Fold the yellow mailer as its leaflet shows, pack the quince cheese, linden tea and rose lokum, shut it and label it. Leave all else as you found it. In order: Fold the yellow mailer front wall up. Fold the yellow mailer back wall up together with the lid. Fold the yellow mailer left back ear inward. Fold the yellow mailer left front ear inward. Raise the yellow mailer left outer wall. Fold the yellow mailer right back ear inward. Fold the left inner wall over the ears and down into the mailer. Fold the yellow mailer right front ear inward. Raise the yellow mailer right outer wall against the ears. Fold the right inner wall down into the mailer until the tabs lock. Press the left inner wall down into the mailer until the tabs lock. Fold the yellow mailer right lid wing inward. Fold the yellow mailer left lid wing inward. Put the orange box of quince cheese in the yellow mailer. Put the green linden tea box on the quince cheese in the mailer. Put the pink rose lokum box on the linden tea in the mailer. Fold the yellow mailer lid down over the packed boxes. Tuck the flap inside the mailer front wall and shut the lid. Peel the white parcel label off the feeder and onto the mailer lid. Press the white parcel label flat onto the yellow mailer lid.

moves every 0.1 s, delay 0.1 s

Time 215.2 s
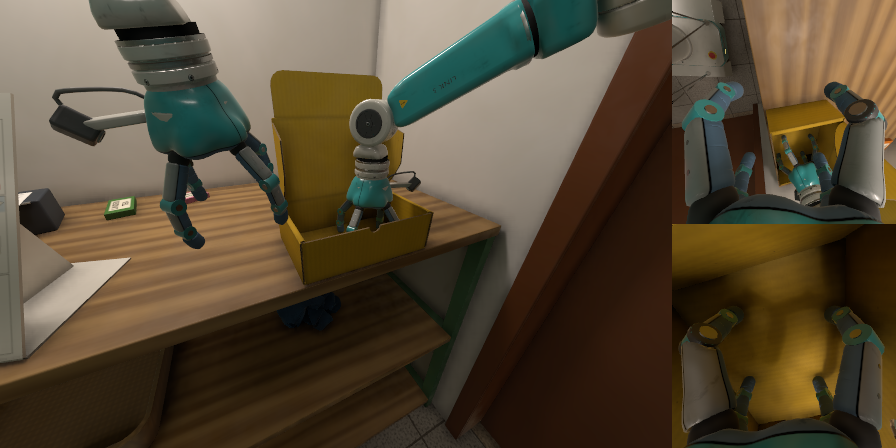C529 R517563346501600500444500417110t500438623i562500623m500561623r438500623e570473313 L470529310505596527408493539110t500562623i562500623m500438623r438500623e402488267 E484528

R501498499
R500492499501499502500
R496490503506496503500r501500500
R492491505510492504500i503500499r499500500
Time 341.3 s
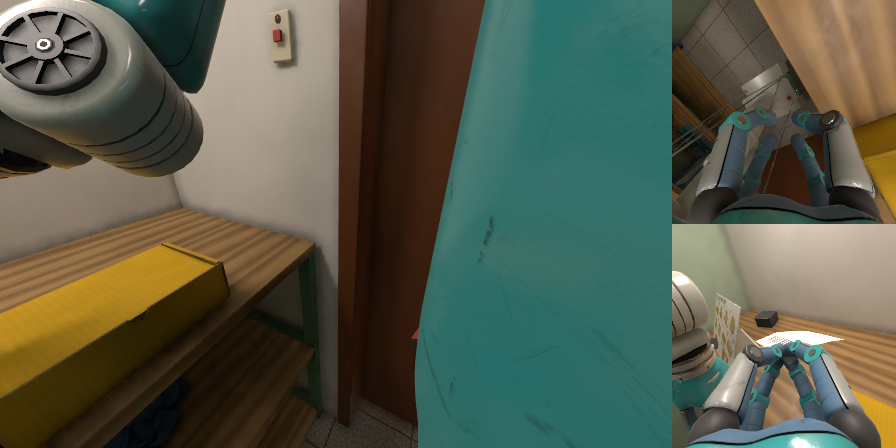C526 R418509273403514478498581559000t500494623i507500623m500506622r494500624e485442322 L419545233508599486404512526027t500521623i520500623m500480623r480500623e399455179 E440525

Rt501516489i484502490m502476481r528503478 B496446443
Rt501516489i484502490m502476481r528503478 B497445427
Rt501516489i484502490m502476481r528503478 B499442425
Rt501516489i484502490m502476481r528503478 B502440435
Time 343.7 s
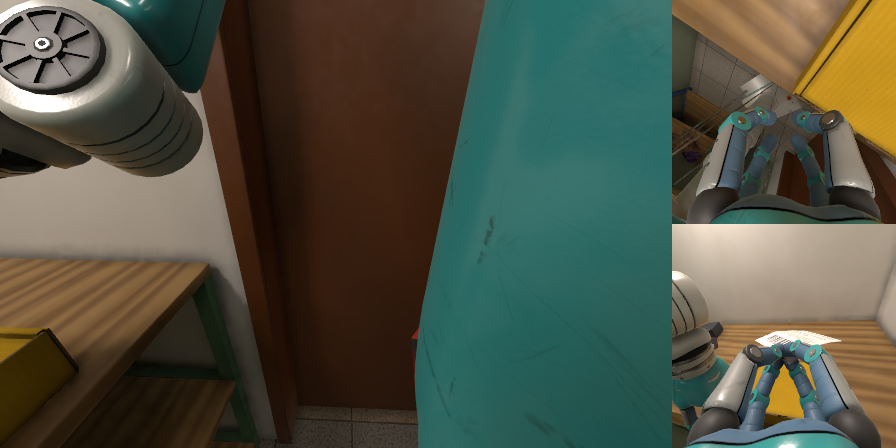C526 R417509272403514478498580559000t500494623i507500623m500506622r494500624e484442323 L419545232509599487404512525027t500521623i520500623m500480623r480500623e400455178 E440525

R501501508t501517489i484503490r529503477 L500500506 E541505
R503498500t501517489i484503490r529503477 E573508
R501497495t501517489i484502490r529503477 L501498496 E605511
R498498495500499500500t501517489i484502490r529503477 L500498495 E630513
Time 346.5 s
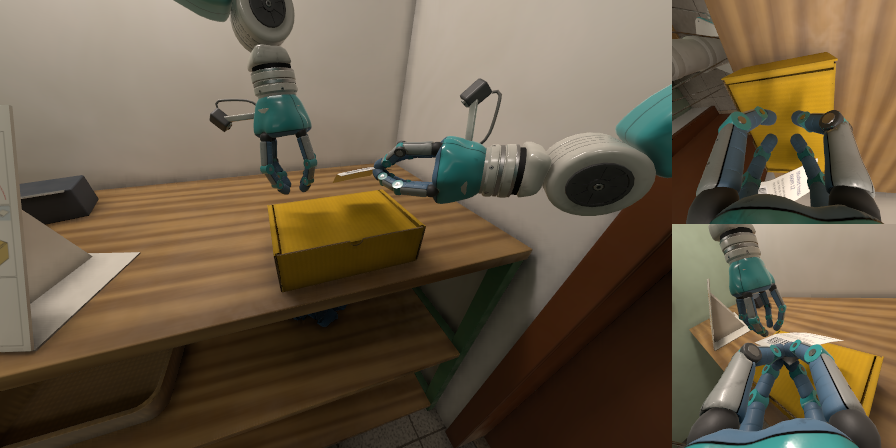C534 R517535327411514543532587537000t500494622i507500623m500506622r494500623e597471271 L482539338514598487417519552027t500521623i520500623m500480623r480500623e420457308 E513533

R497510500500493503500t502516490i484502490r528503478 L499498511499490499500
Rt502516490i484502490r529503478
Rt502516490i484502490r529503478
Rt502516490i484502490r529503478
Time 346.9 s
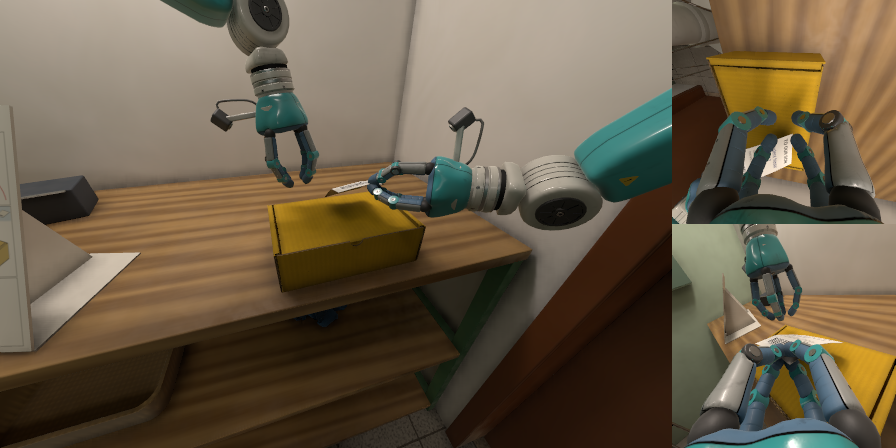C534 R516538327408512537527588538000t500494622i507500623m500506622r494500623e594474273 L482539341516598488412520544027t500521623i520500623m500480623r480500623e420458308 E513533

R500498500t502516489i484502490r529503477
Rt502516489i484502490r529503477 L500498499
Rt502516489i483502490r529503477
R500498498t502516489i483502490r529503477
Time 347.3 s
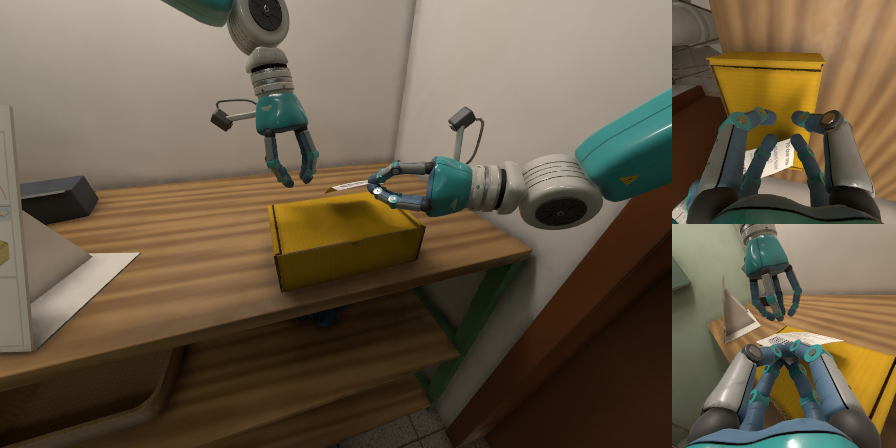C534 R516538327408512537527588538000t500494622i507500623m500506622r494500623e594474273 L482539341516598488412520544027t500521623i520500623m500480623r480500623e420458308 E513533

Rt502516489i483502490r529503477
Rt502516490i483502490r529503477
Rt502516490i483502490r529503477
R500499500t502516489i483502489r529503476 L502499499
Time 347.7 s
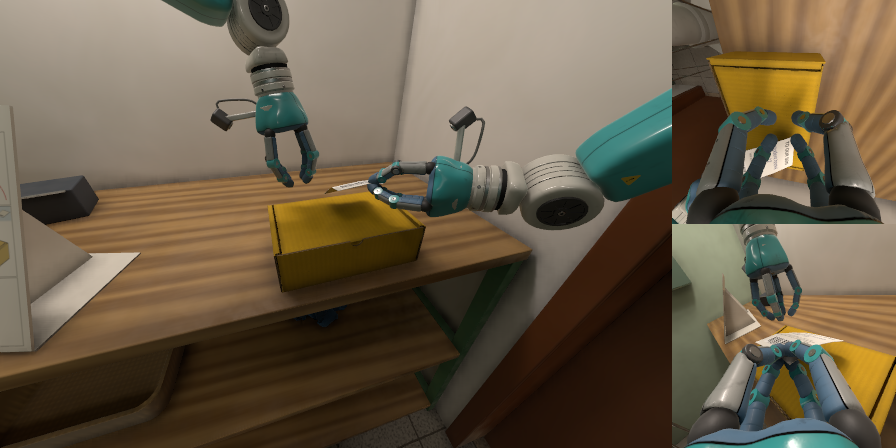C534 R516538327408512537527588538000t500494622i507500623m500506622r494500623e594474272 L482539341516598488413520544027t500521623i520500623m500480623r480500623e420458308 E513533

R500505501500499500500t502516489i483502489r529503477e499508500 L512502501
R500511502500498501500t502516489i483502489r529503477e499516499 L522506503
R501512503500498501500t502516489i483502489r529503476e497518500 L528507504
R501510502t502516489i483502489r529503476e497514500 L528507504
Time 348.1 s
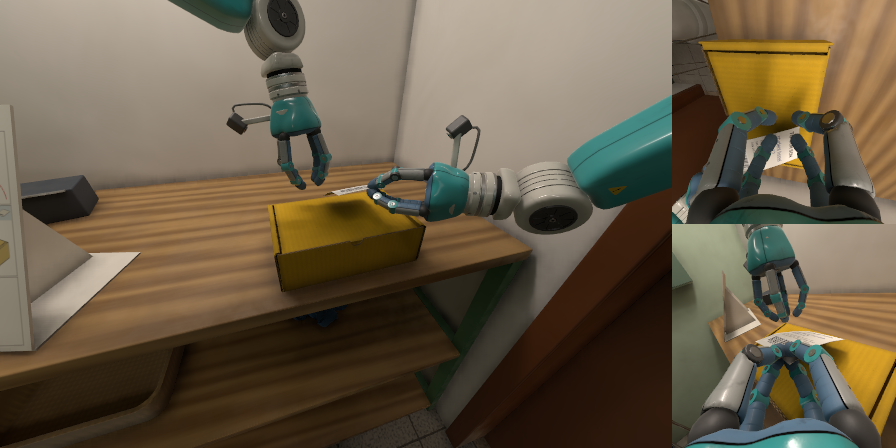C534 R516541328407511535526588539000t500494622i507500623m500506622r494500623e594478272 L489541342516598488412520544027t500521623i520500623m500480623r480500623e425460309 E513533

R499509500500499500500t502516489i483502489r529503476 L527507504
R499507499t502516489i483502489r529503476 L526507503
R501504499t502516489i483502489r529503476 L521509503
Rt502516489i483502489r529503476 L514512502
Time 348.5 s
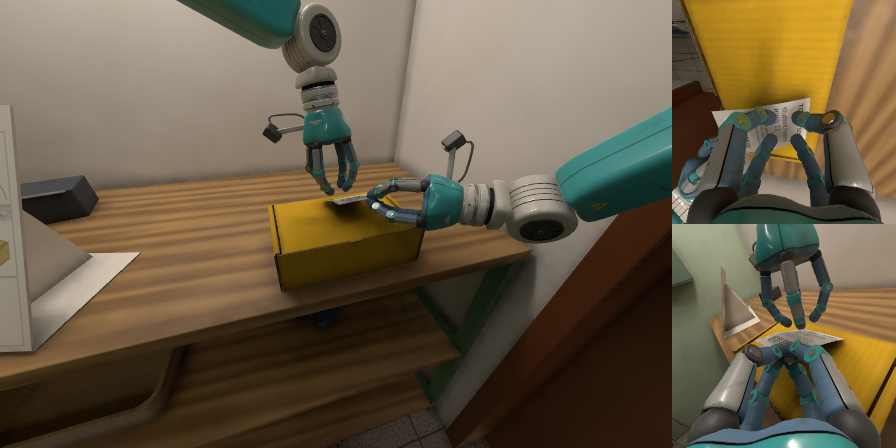C534 R516546328407511534525589539000t500494622i507500623m500506622r494500623e592483272 L502545344516598487413520544027t500521623i520500623m500480623r480500623e439467310 E513533

Rt502516489i483502489r529503476 L507514500
R499498499t502516489i483502489r529503476 L502514500
Rt502516489i483502489r529503476 L500510500e505506500
Rt502516489i483502489r529503477 L499507499
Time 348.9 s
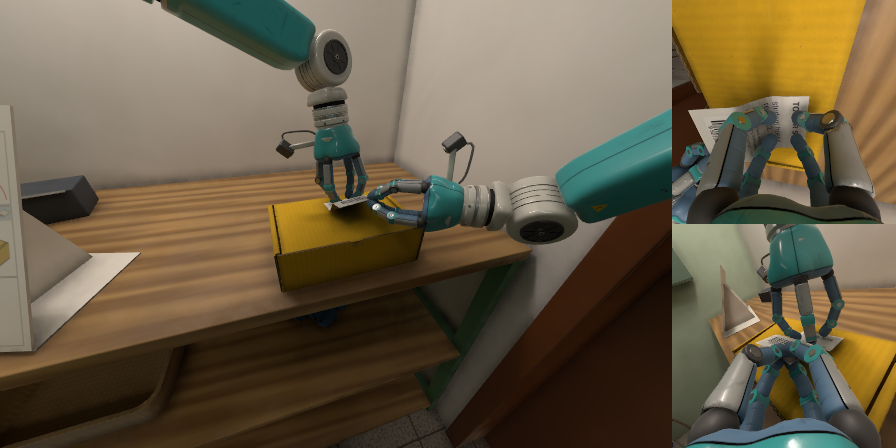C534 R516546328407511534525588539000t500494622i507500623m500506622r494500623e592483272 L503551345516598487412520544027t500521623i520500623m500480623r480500623e442471309 E513533

Rt502516489i483502489r529503477 L499505499
Rt502516489i483502489r529503476 L499507499t500501501
Rt502516489i484503490r529503477 Lt500503502
Rt502516489i484503490r529503477 L499505498t500505503
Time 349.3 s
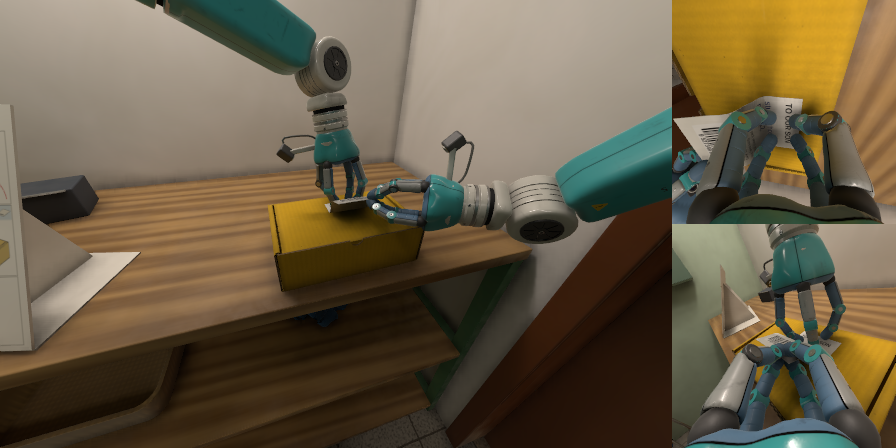C534 R516545329407512534525588539000t500494622i507500623m500506622r494500623e592483273 L503552345516598488412520544023t500516621i520500623m500480623r481500623e443472310 E513533

Rt502516489i483502490r529504477 Lt500506504
Rt502516489i483502490r529504477 Lt500507504
Rt502516489i483502490m500477484r529504477 Lt500508504r499500500
Rt502516489i483502489m500478484r529503477 Lt500510504r498500500
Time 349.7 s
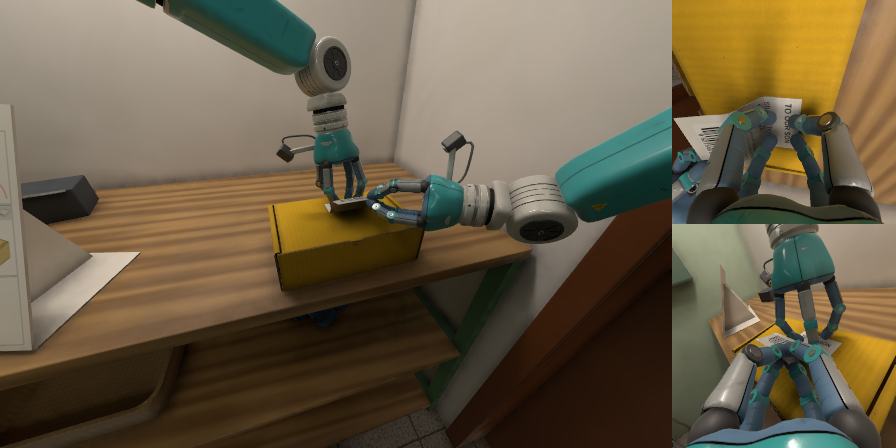C534 R516545328407512534525588539000t500494622i507500623m500506622r494500623e592483273 L503552346516598488412520544022t500516621i520500623m500480623r481500623e443472310 E513533

Rt502513492i487502492m500483489r523502484 Lt500511505
Rt501504498i495501498m500494497r508501496 Lr498500501
Rt500499500i501500500m500501500r499500500 Lt500512505
Rt500498500i502500500m500502500r498500500 Lt500513505r500500501
